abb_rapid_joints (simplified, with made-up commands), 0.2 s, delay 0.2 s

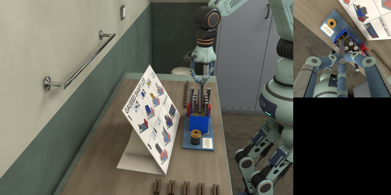R joints -17 19 90 -3 64 113, 484 146 275, 0 0 -100, -8 -100 0, 10, tips 0 -12 146, 11 6 146, -12 7 146. Torso joints 280. Base. Camera 873 1106 750, -15 -87 -47, -98 18 -3
MoveAbsJ [-17.2,19.2,89.5,-2.8,64.1,113.0], v10, fine, tool0;
g_MoveTo 9.6;
Set_thumb [0.0,-11.9,145.7];
Set_index [11.4,6.1,146.1];
Set_middle [-11.9,6.6,145.7];
Set_torso [279.8];
Set_base [0.0,0.0,0.0];

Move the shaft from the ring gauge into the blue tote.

MoveAbsJ [-17.8,20.4,89.6,-3.7,63.1,114.1], v80, fine, tool0;
Set_thumb [0.0,7.7,133.8];
Set_index [-13.6,-8.7,127.2];
Set_middle [12.9,-7.4,127.8];
Set_base [0.2,0.1,0.0];
